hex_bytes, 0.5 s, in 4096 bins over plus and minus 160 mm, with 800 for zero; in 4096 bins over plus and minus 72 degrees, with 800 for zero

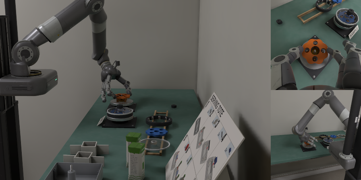R -80 438 1872, 44 71 -55, -77 -2 -64, 78, tips 0 -54 176, 30 95 176, 0 47 178, -30 96 176. Base. Camera 519, 0 22 98, 100 0 0

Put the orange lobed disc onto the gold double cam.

76C80188C800800800967800800800800800800800800800800800800800800800
